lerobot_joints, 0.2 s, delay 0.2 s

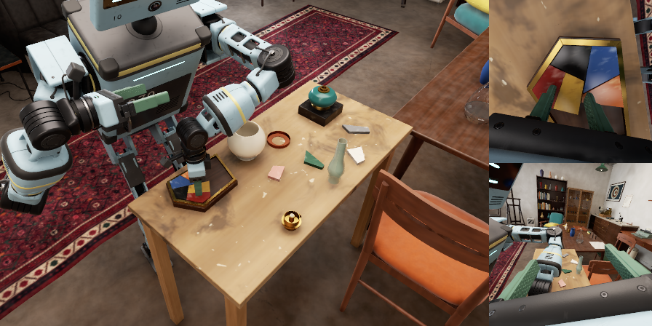R joints 90 40 -14 104 -56 73 -44, 470 -167 1260, 4 100 -7, 94 -2 34, 110. L joints 124 5 -109 104 -89 70 -19, 388 -41 825, -1 -1 -100, -89 46 1, 48. Torso joints 386. Base. Camera 1126 -442 1725, -56 45 -70, 62 78 0
{"right_j1.pos": 90.0, "right_j2.pos": 39.8, "right_j3.pos": -13.5, "right_j4.pos": 104.3, "right_j5.pos": -56.5, "right_j6.pos": 73.0, "right_j7.pos": -44.3, "right_grip.pos": 100, "left_j1.pos": 123.5, "left_j2.pos": 4.7, "left_j3.pos": -109.4, "left_j4.pos": 103.7, "left_j5.pos": -88.9, "left_j6.pos": 70.0, "left_j7.pos": -19.3, "left_grip.pos": 43, "t1.pos": 385.6, "forward.pos": 0.0, "left.pos": 0.0, "turn_left.pos": 0.0}

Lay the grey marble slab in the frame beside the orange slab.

{"right_j1.pos": 90.0, "right_j2.pos": 39.8, "right_j3.pos": -13.5, "right_j4.pos": 104.3, "right_j5.pos": -56.5, "right_j6.pos": 73.0, "right_j7.pos": -44.3, "right_grip.pos": 100, "left_j1.pos": 124.1, "left_j2.pos": 5.1, "left_j3.pos": -108.9, "left_j4.pos": 104.2, "left_j5.pos": -88.3, "left_j6.pos": 70.5, "left_j7.pos": -19.4, "left_grip.pos": 49, "t1.pos": 385.6, "forward.pos": 0.0, "left.pos": 0.0, "turn_left.pos": 0.0}
